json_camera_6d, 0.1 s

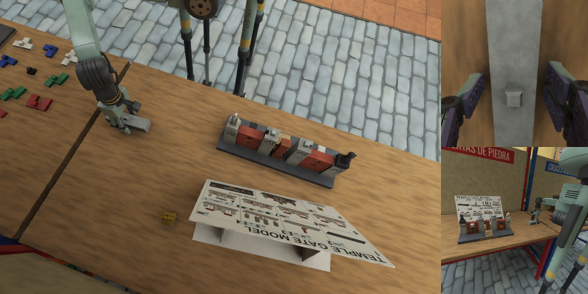R -326 -95 811, -5 36 93, -27 89 -36, 63. Base. Camera 761, 5 -36 -93
{"arm": {"position": [-0.326, -0.095, 0.811], "rotation": [0.961, 0.270, -0.056, -0.272, 0.893, -0.358], "gripper": 0.063}, "base": [0.000, 0.000, 0.000]}

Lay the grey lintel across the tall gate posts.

{"arm": {"position": [-0.326, -0.095, 0.811], "rotation": [0.961, 0.270, -0.056, -0.272, 0.893, -0.358], "gripper": 0.032}, "base": [0.000, 0.000, 0.000]}
